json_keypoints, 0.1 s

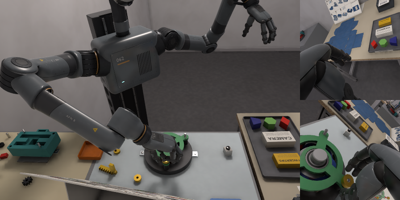R 538 -128 77, 2 0 -100, 51 86 1, 35, tips 16 21 123, 26 73 124, 6 73 124, -13 40 66. L 371 504 281, 0 0 -100, -100 0 0, 96, tips 17 13 122, 29 -106 123, 6 -107 125, -18 -107 121. Base. Camera 941 -356 663, -73 36 -58, 52 85 -12
{"right": {"points": [535.1, -128.4, 197.0, 523.5, -151.9, 76.7, 551.9, -104.3, 77.4], "thumb": [16.1, 21.2, 123.0], "index": [25.9, 73.2, 124.3], "middle": [5.6, 73.1, 124.2], "ring": [-13.1, 40.0, 66.3]}, "left": {"points": [371.4, 503.7, 400.9, 313.3, 503.7, 281.0, 429.3, 503.7, 280.9], "thumb": [16.9, 12.6, 122.0], "index": [29.1, -106.0, 123.5], "middle": [5.6, -106.9, 124.6], "ring": [-18.0, -107.0, 121.0]}, "base": [0.0, 0.0, 0.000]}

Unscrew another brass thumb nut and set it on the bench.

{"right": {"points": [534.3, -128.6, 195.9, 525.3, -148.0, 75.6, 548.4, -108.5, 76.2], "thumb": [17.1, 28.2, 123.0], "index": [24.9, 66.2, 124.3], "middle": [5.6, 66.1, 124.2], "ring": [-13.2, 39.9, 66.4]}, "left": {"points": [370.9, 504.0, 401.0, 312.9, 503.9, 281.0, 428.9, 503.9, 281.0]}}
